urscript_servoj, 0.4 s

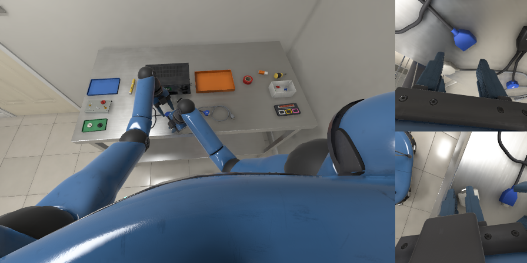R joints -25 8 101 16 -93 -89, 469 33 897, 11 36 -93, 88 40 26, 17. L joints -13 38 59 15 -109 -138, 577 45 913, -27 -19 -95, 45 -89 5, 54. Torso joints 725. Camera 89 -14 1629, 41 -10 -91, -23 -97 0
servoj([-0.4335, 0.1443, 1.7566, 0.2843, -1.6299, -1.5461]) # right
rq_move(208) # right
servoj([-0.2261, 0.6608, 1.0219, 0.2614, -1.8984, -2.4035]) # left
rq_move(109) # left
set_torso([0.725])

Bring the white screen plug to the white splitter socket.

servoj([-0.4135, 0.3344, 1.5312, 0.2312, -1.8247, -1.5697]) # right
rq_move(109) # right
servoj([-0.2056, 0.7098, 0.9422, 0.2521, -1.8706, -2.4328]) # left
